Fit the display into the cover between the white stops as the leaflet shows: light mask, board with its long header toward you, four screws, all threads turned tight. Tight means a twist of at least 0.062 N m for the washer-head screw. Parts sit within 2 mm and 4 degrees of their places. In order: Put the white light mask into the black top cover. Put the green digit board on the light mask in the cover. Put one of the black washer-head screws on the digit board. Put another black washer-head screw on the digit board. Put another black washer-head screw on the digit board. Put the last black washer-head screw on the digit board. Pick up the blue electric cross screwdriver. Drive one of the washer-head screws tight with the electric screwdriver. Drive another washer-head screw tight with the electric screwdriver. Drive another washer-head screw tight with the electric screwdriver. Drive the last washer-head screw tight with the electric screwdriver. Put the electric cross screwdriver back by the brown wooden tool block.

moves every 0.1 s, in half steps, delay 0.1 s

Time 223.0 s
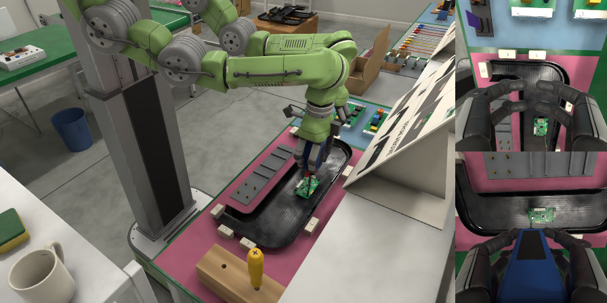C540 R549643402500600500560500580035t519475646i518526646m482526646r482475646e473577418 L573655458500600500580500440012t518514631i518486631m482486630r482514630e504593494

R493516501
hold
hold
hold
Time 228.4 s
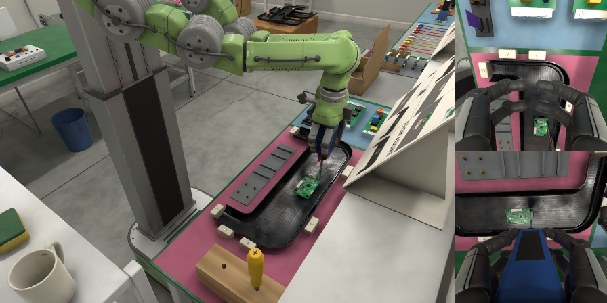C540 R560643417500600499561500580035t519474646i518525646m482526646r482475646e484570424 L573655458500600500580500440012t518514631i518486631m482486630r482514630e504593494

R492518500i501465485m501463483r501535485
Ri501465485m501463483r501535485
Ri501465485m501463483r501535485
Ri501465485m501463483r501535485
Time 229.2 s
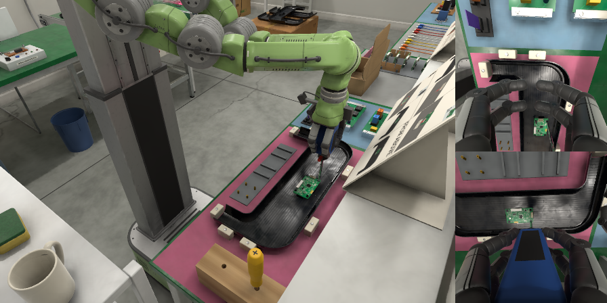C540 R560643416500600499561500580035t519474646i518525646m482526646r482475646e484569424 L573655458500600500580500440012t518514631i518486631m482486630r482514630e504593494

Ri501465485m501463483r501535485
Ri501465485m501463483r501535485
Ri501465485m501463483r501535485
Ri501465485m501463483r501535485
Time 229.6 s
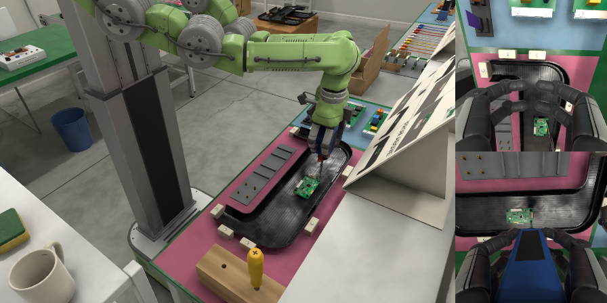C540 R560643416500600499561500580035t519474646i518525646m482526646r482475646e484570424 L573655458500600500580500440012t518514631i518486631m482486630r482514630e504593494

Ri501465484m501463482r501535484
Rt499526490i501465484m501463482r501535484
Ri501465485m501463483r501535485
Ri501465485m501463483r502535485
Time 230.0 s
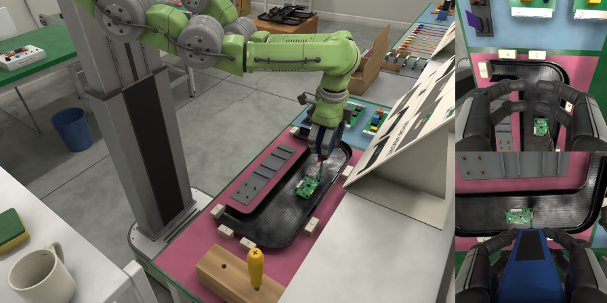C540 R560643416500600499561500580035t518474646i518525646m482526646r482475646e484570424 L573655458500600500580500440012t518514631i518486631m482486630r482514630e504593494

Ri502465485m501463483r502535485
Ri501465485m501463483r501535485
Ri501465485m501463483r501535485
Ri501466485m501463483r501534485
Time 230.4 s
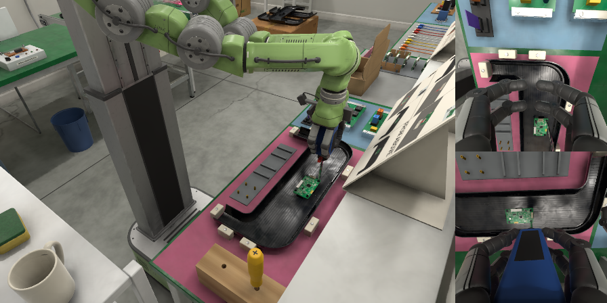C540 R560643416500600499560500580035t518474646i518524646m482526646r482475646e484570424 L573655458500600500580500440012t518514631i518486631m482486630r482514630e504593494

Ri501467485m501462483r501534485
Ri501467486m501462483r501533485
Ri501468486m501462483r501533485
Ri501468486m501462483r501534485
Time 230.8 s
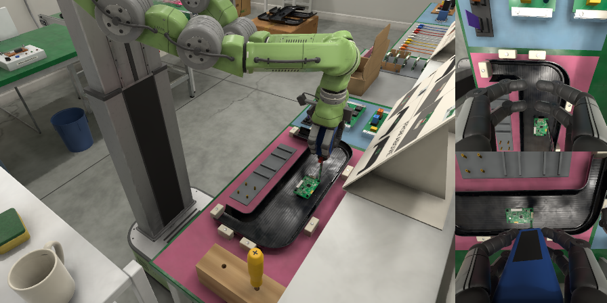C540 R560643416500600499559500581035t518473646i518524645m482527646r482476646e484570424 L573655458500600500580500440012t518514631i518486631m482486630r482514630e504593494

R493510501501496501500i501468486m501462483r501534485
R493508501501484501500i501467486m501462483r501534485
R493504501500482500500i501467486m501463483r501534485
R492498500500488500500i501466485m501463483r501534485
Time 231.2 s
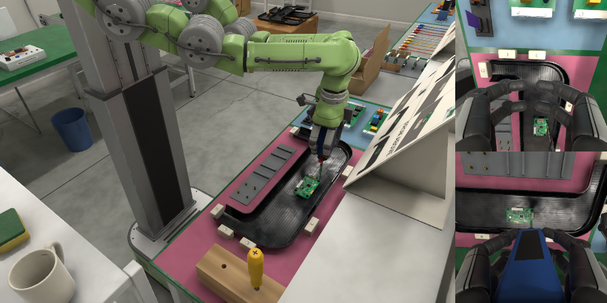C540 R560643417500600499551500586035t518474646i518525646m482526646r482475646e483570424 L573655458500600500580500440012t518514631i518486631m482486630r482514630e504593494

R493492501i501466485m501463483r501534485
R494484500501498499500i501466485m501463483r501534485
R494480500i501466485m501463483r501534485
R493482501500502500500i501466485m501463483r501534485
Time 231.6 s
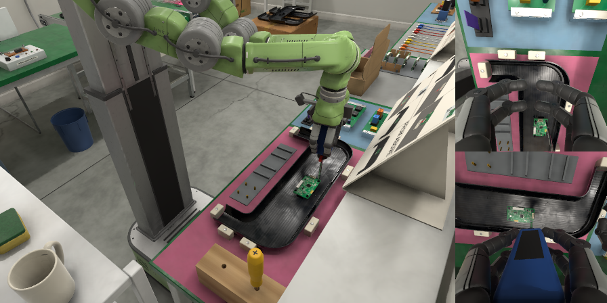C540 R559641417500600500549500587035t518474646i518525646m482526646r482475646e482571424 L573656458500600500580500440012t518514631i518486631m482486630r482514630e504593494

R488486505500506500500i501466485m501463483r501534485
R480488513500510500500i501466485m501463483r501534485
R474492519500512500500i501466485m501463483r501535485
R468494521500514500500i501466485m501463483r501535485
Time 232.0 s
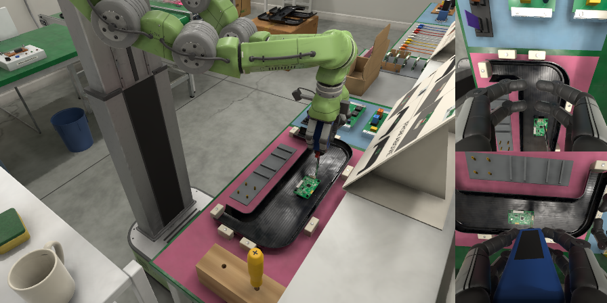C540 R556639419500600500554500584035t518474646i518525646m482526646r482475646e478574425 L573655458500600500580500440012t518514631i518486631m482486630r482514630e504593495

R471498518500514500500i501466485m501463483r501535485
R480498513500510500500i501466485m501463483r501535484
R487498506
R494500503
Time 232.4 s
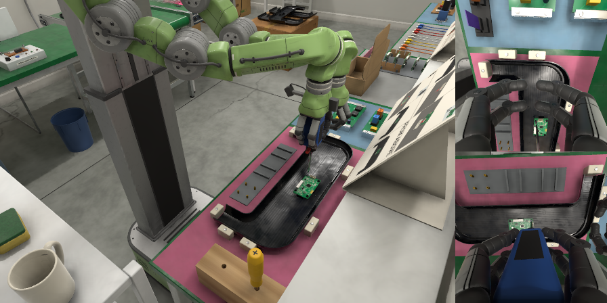C540 R552640422501600500560500580035t518474646i518525646m482526646r482475646e474577427 L573655458500600500580500440012t518514631i518486631m482486630r482514630e504593494

R497502500
R497504500
R497506500
R497508500500502500500
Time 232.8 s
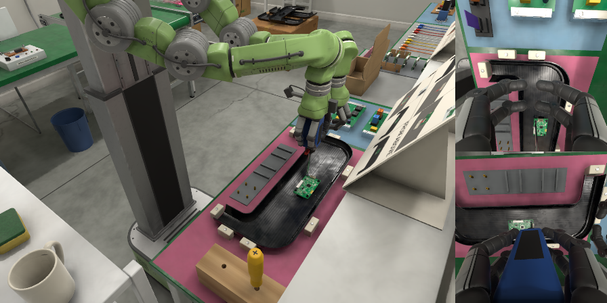C540 R552641422500600500560500580035t518474646i518525646m482526646r482475646e474577427 L573655458500600500580500440012t518514631i518486631m482486630r482514630e504593494

R496508501
R494508500500500500500
R494510500
R494512500
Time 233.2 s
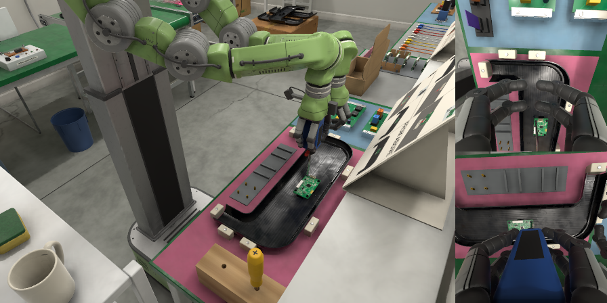C540 R552642422501600500561500580035t518474646i518525646m482526646r482475646e475577427 L573655458500600500580500440012t518514631i518486631m482486630r482514630e504593494

R494514500
R494516500
hold
R493518498
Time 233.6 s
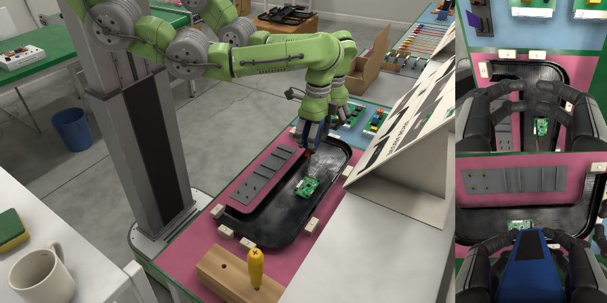C540 R552642422501600499561500580035t518474646i518525646m482526646r482475646e475577427 L573655458500600500580500440012t518514631i518486631m482486630r482514630e504593494

hold
R492518500
hold
R493518501
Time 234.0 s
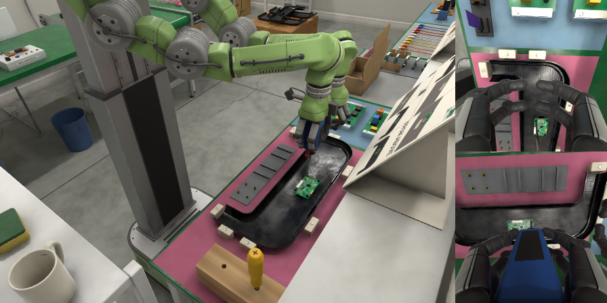C540 R552642422500600500561500580035t518474646i518525646m482526646r482475646e475577427 L573655458500600500580500440012t518514631i518486631m482486630r482514630e505593494

hold
hold
R492518500
hold
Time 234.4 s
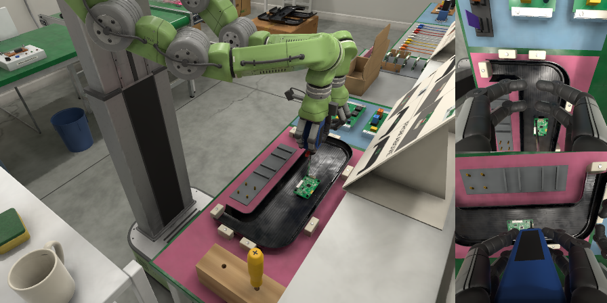C540 R553643422500600500561500580035t518474646i518525646m482526646r482475646e475577427 L573655458500600500580500440012t518514631i518486631m482486630r482514630e505593494

hold
hold
hold
hold
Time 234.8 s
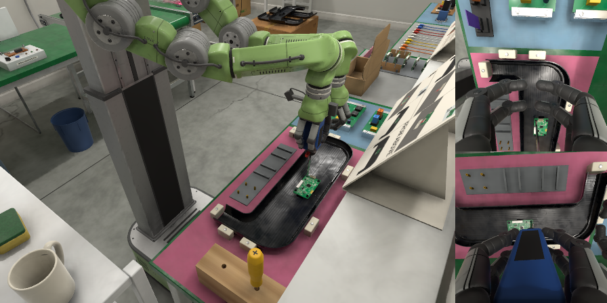C540 R552643422500600500561500580035t518474646i518525646m482526646r482475646e475577427 L573655458500600500580500440012t518514631i518486631m482486630r482514630e505593494

hold
hold
hold
hold
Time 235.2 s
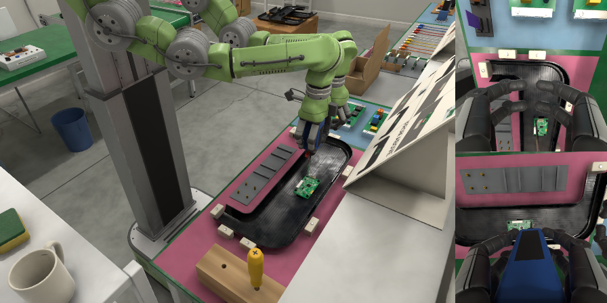C540 R552643422500600500561500580035t518474646i518525646m482526646r482475646e475577427 L573655458500600500580500440012t518514631i518486631m482486630r482514630e504593494

hold
hold
hold
hold
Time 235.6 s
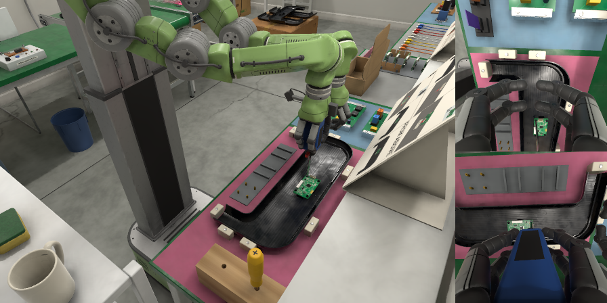C540 R552643422500600500561500580035t518474646i518525646m482526646r482475646e475577427 L573655458500600500580500440012t518514631i518486631m482486630r482514630e504593494

hold
hold
hold
hold
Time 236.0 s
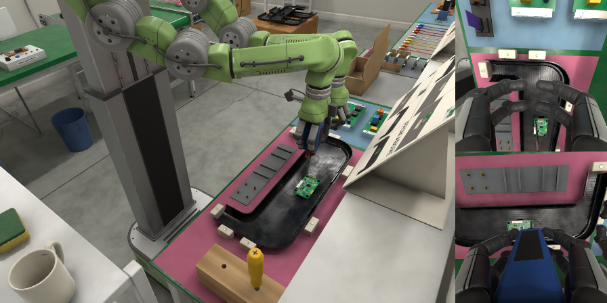C540 R552643422500600499560500580035t518473646i518524646m482527646r482476646e475577427 L573655458500600500580500440012t518514631i518486631m482486630r482514630e504593494

hold
hold
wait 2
R494508500501492501500
R493506501501480501500
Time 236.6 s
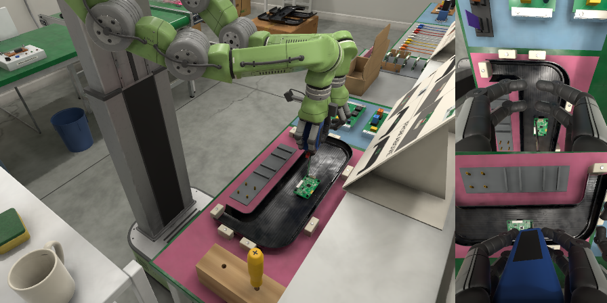C540 R552643422500600499558500581035t518473646i518524646m482527646r482476646e475577427 L573655458500600500580500440012t518514631i518486631m482486630r482514630e504593494

R494502500500482500500
R494496500500490500500
R494488500
R494482500
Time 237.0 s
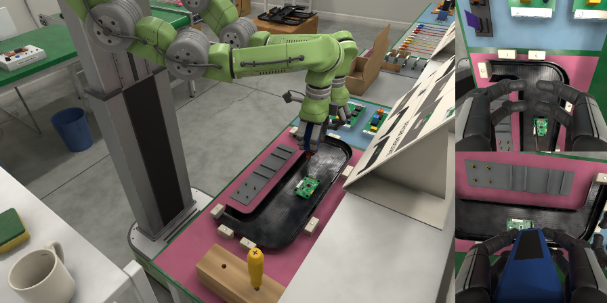C540 R552643422500600500549500587035t518474646i518525646m482527646r482476646e475577427 L573656458500600500580500440012t518514631i518486631m482486630r482514630e504593494

R496480498
R493484495
R484488485500504500500
R477490472500508500500
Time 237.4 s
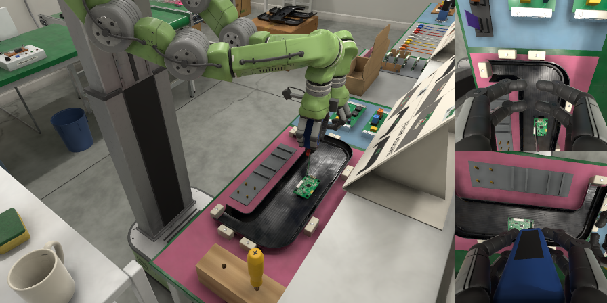C540 R551640421500600500549500587035t518474646i518525646m482527646r482476646e473578426 L573655458500600500580500440012t518514631i518486631m482486630r482514630e504593494

R471492462500510500500
R467496457500512500500
R464498457500512500500
R468496462500510500500
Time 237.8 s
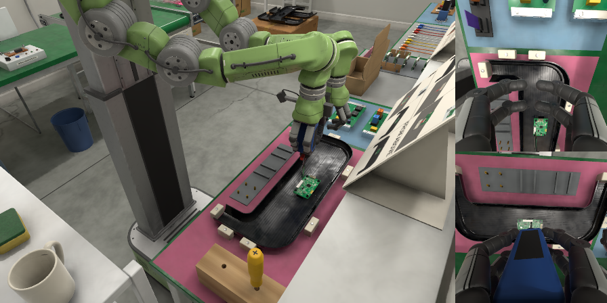C540 R545639413500600500556500583035t518474646i518525646m482527646r482476646e468581423 L573655458500600500580500440012t518514631i518486631m482486630r482514630e504593494

R476496470500508500500
R484498479500506500500
R491500490
R496502498
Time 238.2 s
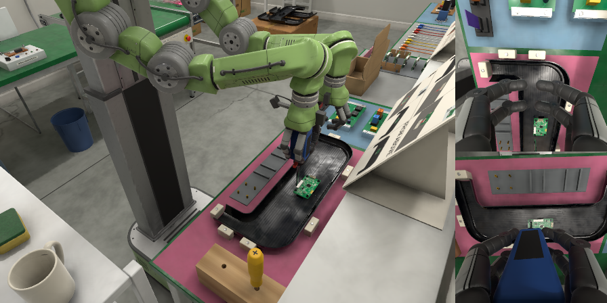C540 R541640407500600500561500580035t518474646i518525646m482527646r482476646e465583422 L573655458500600500580500440012t518514631i518486631m482486630r482514630e504593494

R499502501499500501500
R497504500
R497506500
R496510501
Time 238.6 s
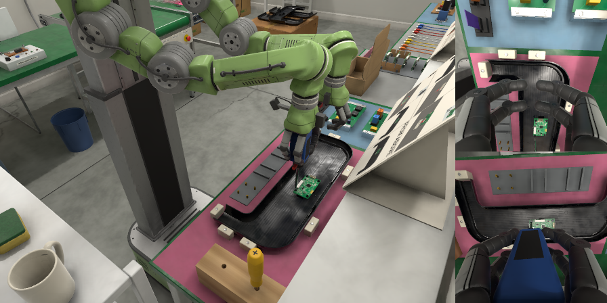C540 R541641407500600500561501580035t518474646i518525646m482527646r482476646e465583422 L573655458500600500580500440012t518514631i518486631m482486630r482514630e504593494

R497508500
R496508501
R494510500
R494514500
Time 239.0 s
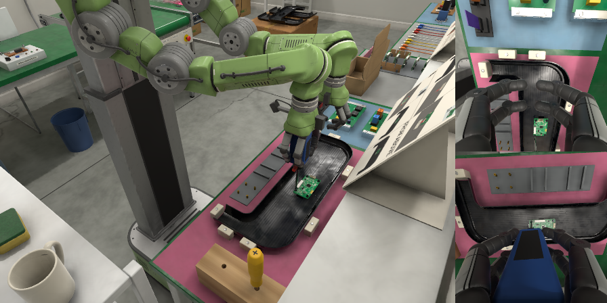C540 R541642407500600500561500579035t518474646i518525646m482527646r482476646e465583422 L573655458500600500580500440012t518514631i518486631m482486630r482514630e504593494

hold
R494516500
hold
R494516500
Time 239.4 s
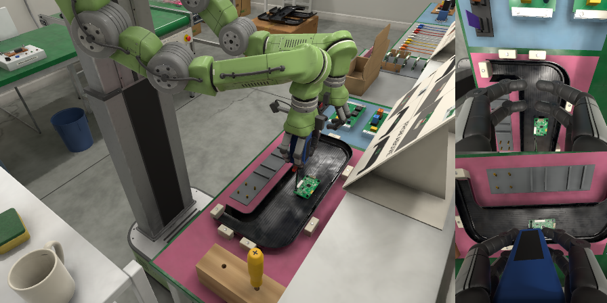C540 R541642407500600500561500579035t518474646i518525646m482527646r482476646e465583422 L573655458500600500580500440012t518514631i518486631m482486630r482514630e505593494

R494518500
hold
hold
R493518501
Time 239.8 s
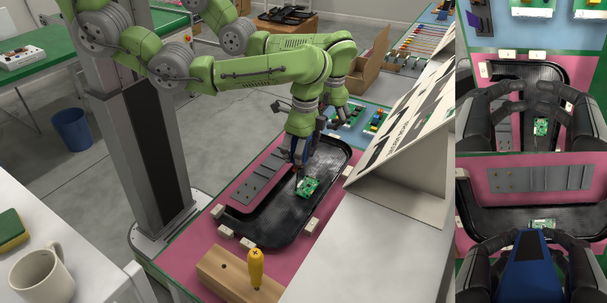C540 R542643407500600500561500579035t518474646i518524646m482526646r482476646e466583421 L573655458500600500580500440012t518514631i518486631m482486630r482514630e505593494

hold
hold
hold
hold
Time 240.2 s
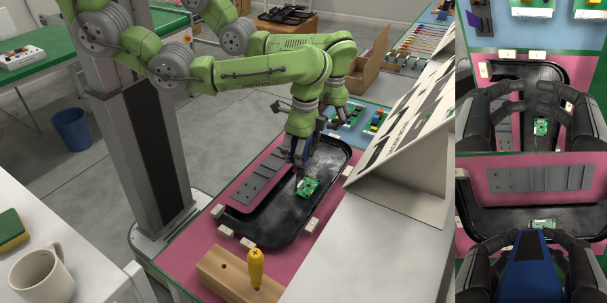C540 R542643407500600500561500580035t518474646i518524646m482526646r482476646e466583421 L573655458500600500580500440012t518514631i518486631m482486630r482514630e505593494

hold
hold
hold
hold
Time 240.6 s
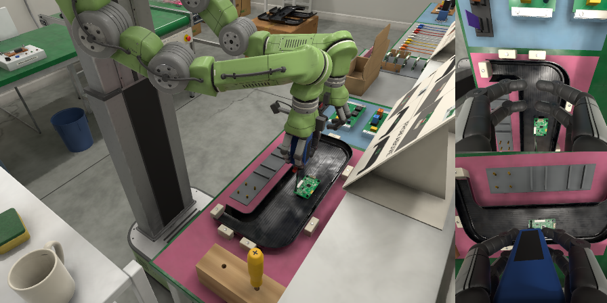C540 R542643407500600500561500580035t518474646i518524646m482526646r482476646e466583422 L573655458500600500580500440012t518514631i518486631m482486630r482514630e505593494

hold
hold
hold
hold
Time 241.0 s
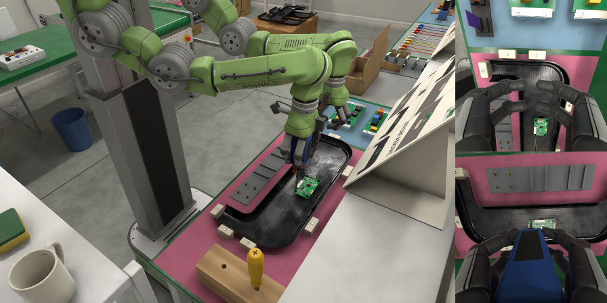C540 R542643407500600500561500580035t518474646i518524646m482527646r482476646e466583422 L573655458500600500580500440012t518514631i518486631m482486630r482514630e504593494

hold
hold
hold
hold
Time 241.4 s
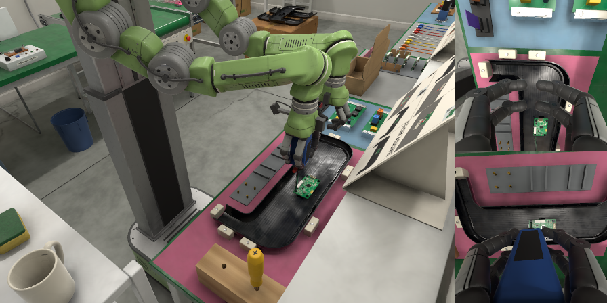C540 R542643407500600499560500580035t518473646i518524646m482527646r482476646e466583422 L573655458500600500580500440012t518514631i518486631m482486630r482514630e504593494

hold
hold
Rt500527489i500468486r500533485
hold
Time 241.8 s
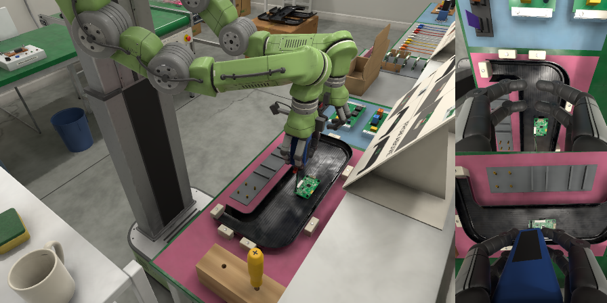C540 R541643407500600499559500581034t518473646i518523645m482527646r482476646e465583422 L573655458500600500580500440012t518514631i518486631m482486630r482514630e504593494

hold
hold
hold
R493508501501492501500
R493506501501482501500
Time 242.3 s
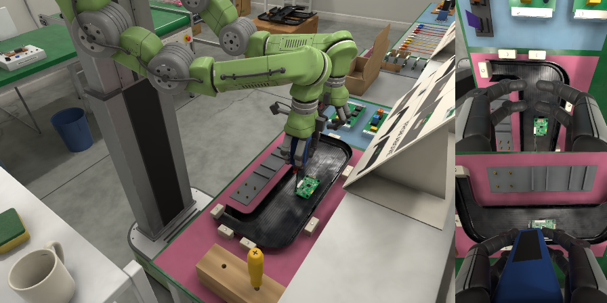C540 R541643407500600500556500583035t519474646i518524645m482527646r482476646e465583422 L573655458500600500580500440012t518514631i518486631m482486630r482514630e504593494

R493502501500484500500
R494496500500490500500
R494488500
R496480501
